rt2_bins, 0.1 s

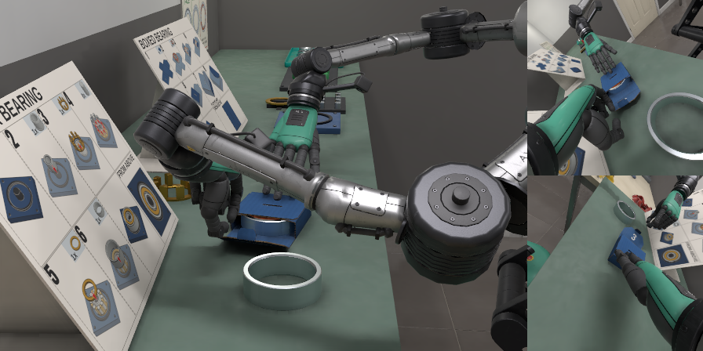R 497 -11 24, 0 -4 -100, -2 100 -4, 29, tips 56 104 74, 27 143 97, 4 153 102, -18 145 97, -40 123 85. L 512 289 56, -2 -12 -99, -6 99 -11, 6, tips 18 -33 106, 18 -64 108, 6 -44 74, -10 -40 66, -21 -39 60. Base. Camera 161 1061 426, 34 -88 -32, -93 -36 -1

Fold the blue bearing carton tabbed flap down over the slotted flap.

0 128 128 128 128 128 128 217 128 128 128 128 128 128 128 129 127 128 128 128 128 128 128 124 145 129 132 130 128 234 128 128 128 128 128 128 128 128 128 128 128 128 128 128 128 128 128 128
